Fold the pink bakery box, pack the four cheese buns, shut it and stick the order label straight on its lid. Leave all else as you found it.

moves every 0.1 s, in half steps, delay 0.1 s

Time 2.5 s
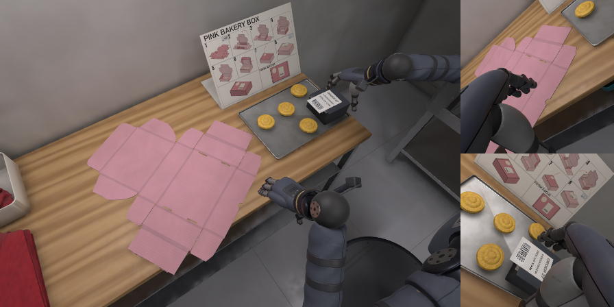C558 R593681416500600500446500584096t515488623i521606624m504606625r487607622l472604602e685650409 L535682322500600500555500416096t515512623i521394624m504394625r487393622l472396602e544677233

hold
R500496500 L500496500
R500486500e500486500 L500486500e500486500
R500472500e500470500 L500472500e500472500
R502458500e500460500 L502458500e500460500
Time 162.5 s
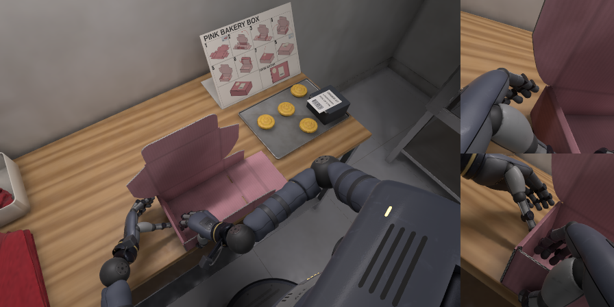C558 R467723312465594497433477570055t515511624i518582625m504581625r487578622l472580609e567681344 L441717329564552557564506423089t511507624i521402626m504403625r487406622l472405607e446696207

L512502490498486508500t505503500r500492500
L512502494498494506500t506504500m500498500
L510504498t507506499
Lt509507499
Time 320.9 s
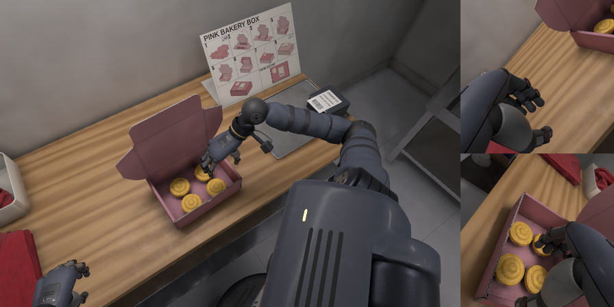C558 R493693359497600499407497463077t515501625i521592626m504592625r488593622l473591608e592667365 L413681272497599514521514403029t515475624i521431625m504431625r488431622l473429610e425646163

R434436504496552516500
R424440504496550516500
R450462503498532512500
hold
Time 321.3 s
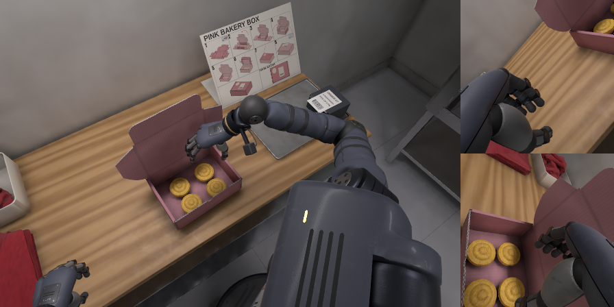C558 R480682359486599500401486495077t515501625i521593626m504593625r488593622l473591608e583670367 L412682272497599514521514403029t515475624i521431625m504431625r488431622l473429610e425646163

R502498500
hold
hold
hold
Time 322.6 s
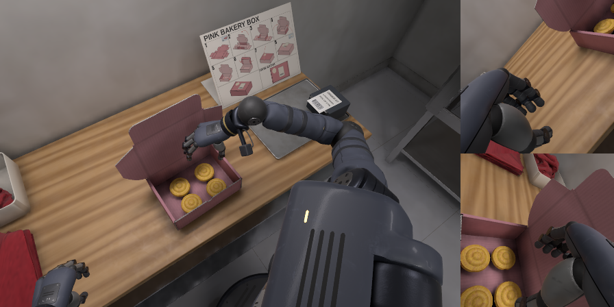C558 R480682359486599500401486496077t515501625i521593626m504593625r488593622l473591608e583671366 L412682272497599514521514403029t515475624i521431625m504431625r488431622l473429610e425646163

L508496498 B464502447
R512496498500502500500 B461502444
R506498498 B465502452
R496500498500500500500 B477501467
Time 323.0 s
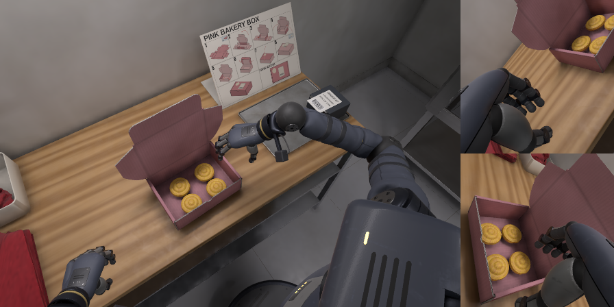C558 R511682356486599502402486512077t515501625i521593626m504593625r488593622l473591608e616670346 L431681281499599514506514401029t515475624i521431625m504431625r488431622l473429610e426646172

B490500487
R488504504 L492506502
L494504502
hold
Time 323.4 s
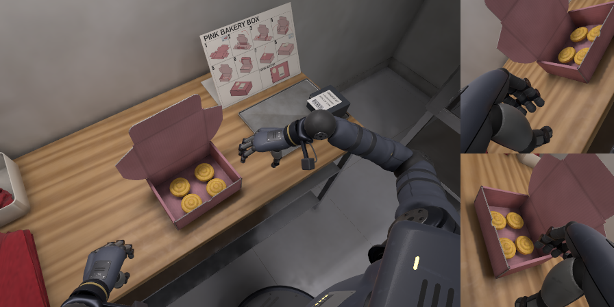C558 R518682355486599502402486516077t515501625i521593626m504593625r488593622l473591608e620671342 L435682283500599514502514401029t515475624i521431625m504431625r488431622l473429610e426646173

R504498498
hold
hold
hold
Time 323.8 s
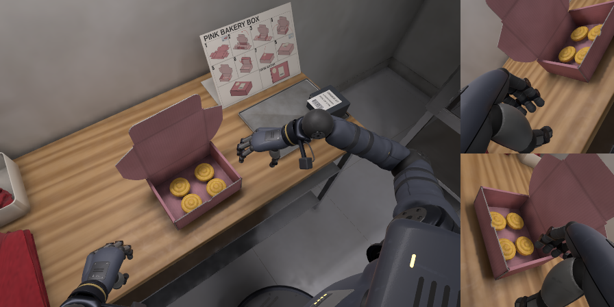C558 R518682355486599502402486515077t515501625i521593626m504593625r488593622l473591608e620671342 L435681282500599514502514401029t515475624i521431625m504431625r488431622l473429610e427646172

hold
hold
R499498518484512512500 L517480533510492496500t500505500i500495500m500495500r500495500l500495500
R495498538469524521500 L534460569522484491500t500513500i500487500m500487500r500489500l500490500
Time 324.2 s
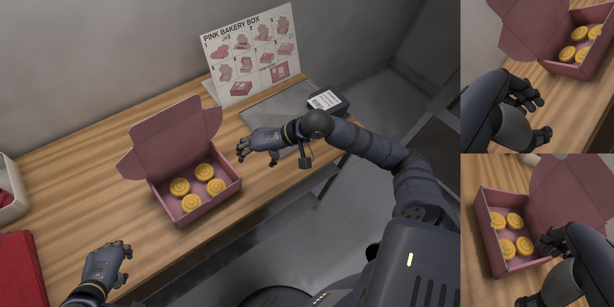C558 R518682355485599501402485516077t515501625i521593626m504593625r488593622l473591608e621671342 L435681283500599515503515401029t515475624i521431625m504431625r488431622l473429610e426647174

R495500548461528525500 L542454585526480489500t500521500i500479500m500484500r500481500l500480498
R495500548461528525500 L542454585524480489500t500519500i500481500m500481500r500485501l500482498
R495498546463530525500 L542452581526480489500r500486500
R495498542463530525500 L540452579526480489500
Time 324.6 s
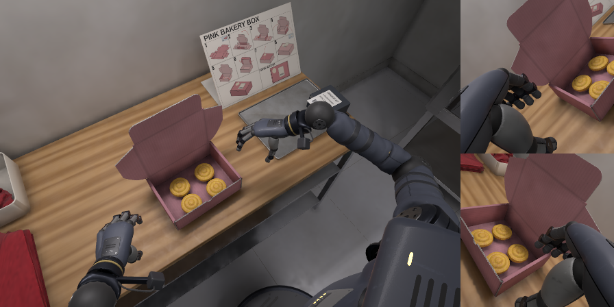C558 R516681364465591479412476542077t515501625i521593626m504593625r488593622l473591608e622676337 L444671302505594533519532407070t515495625i521410625m504412626r488413622l472408608e424658191

R495498542463528525500 L540456579526480489500t500502500l500499500
R495500542463528525500 L542456583526480489500
R495502544461530525500 L540456585526482497500
R495502542461530525500 L535458587524484505500
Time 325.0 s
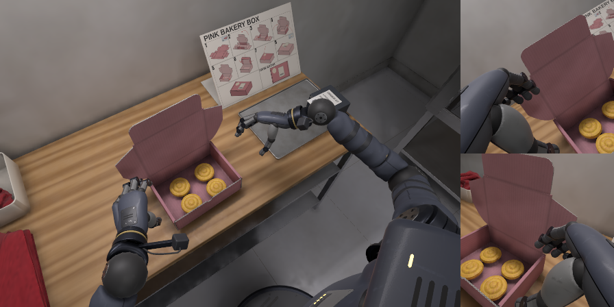C558 R514680373444575465428477566077t515501625i521593626m504593625r488593622l473591608e620682333 L453661320506585552535547419076t515499625i521407625m504408625r488407622l473407608e428668213

R495500540463528525500 L531458587524486517500
R495500538463528525500 L529460589521486525500e535510603
R493502538463528523500 L527460591521486529500e537500599
R493502540463528523500 L527464593521488531500e541498591
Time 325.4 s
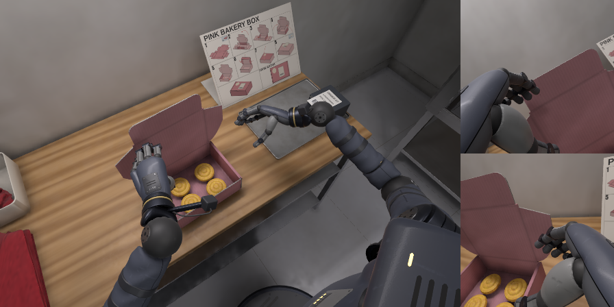C558 R512679382423551461448487585077t515501625i521593626m504593625r488593622l473591608e616688328 L459651340489575565535564432076t515499625i521407625m504408625r488407622l473407608e435671235

R493502540463530525500 L521472593521488529500e544500579
R493502538463530525500 L509486590519490525500
R493502536463528525500 L493512588515492518500
R493500532465526523500 L478534585512494512500
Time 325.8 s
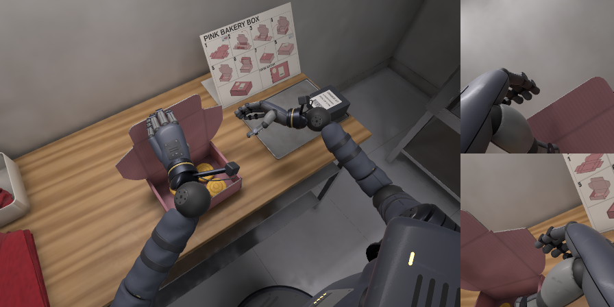C558 R510679389410529467466502594077t515501625i521593626m504593625r488593622l473591608e612693325 L462646358471563572527578443076t515499625i521407625m504408625r488407622l473407608e442671248

R493500520478518513500 L468548585510496508500e533510531
L468550579510498506500e533506531
L479534549
L492514516
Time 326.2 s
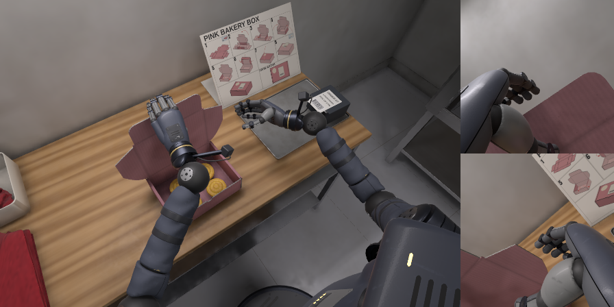C558 R509679394404514476478516596077t515501625i521593626m504593625r488593622l473591608e608696323 L456655378464554576523584451076t515499625i521407625m504408625r488407622l473407608e451672257

hold
hold
R500500500
hold
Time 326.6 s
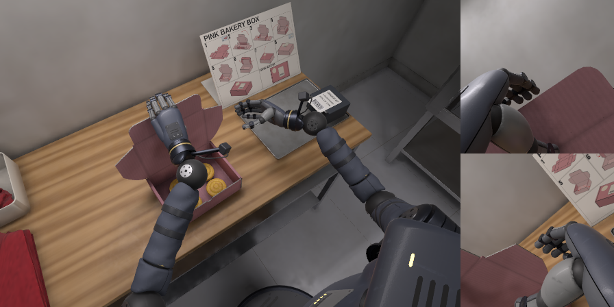C558 R509678394404514475478515596077t515501625i521593626m504593625r488593622l473591608e608696323 L455656379464554576523584451076t515499625i521407625m504408625r488407622l473407608e451673257

L498508502498500500500
L494522504496500498500
L494528504500500500500
L498522498510498504500
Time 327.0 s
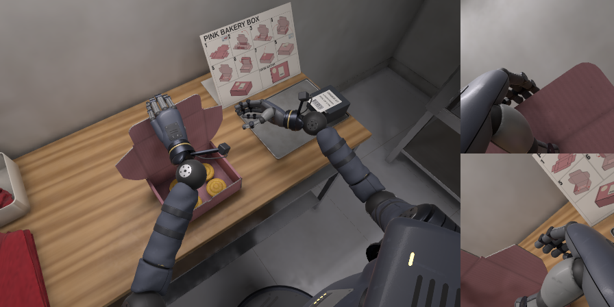C558 R509679394404514475478515596077t515501625i521593626m504593625r488593622l473591608e608696323 L455659379465556575523583450076t515499625i521407625m504408625r488407622l473407608e452674256

L504514492520498509500
L510510488528500513500
L510512486532500515500e523538481
L508516490532500515500
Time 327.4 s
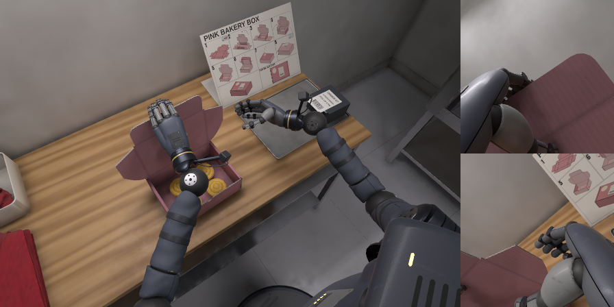C558 R509678394404514475478515596077t515501625i521593626m504593625r488593622l473591608e608696323 L456661378460540583517592464077t514499624i521407625m504408625r488407622l473405607e456681253

L510524488528500511500
L517538482520500507500
L519554477l499504502
L515572476498500496500t501500500l499506503
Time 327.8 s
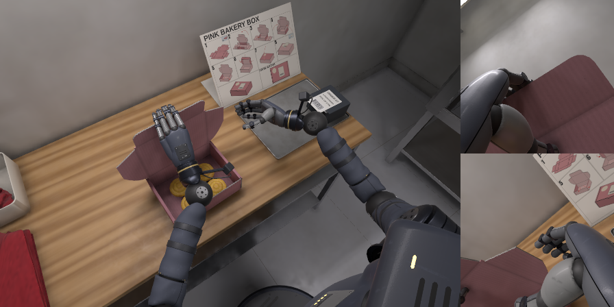C558 R509678394404514475478515596077t515501625i521593626m504593625r488593622l473591608e608696323 L459662374458522588508598480077t515499625i521406625m504408625r488407622l472398604e459686249

L511584476490502492500i500503501l500511505
L507568474488500492500i500503501l500510504
L507554470486500492500i500501500
L507552474486500490500l499507503
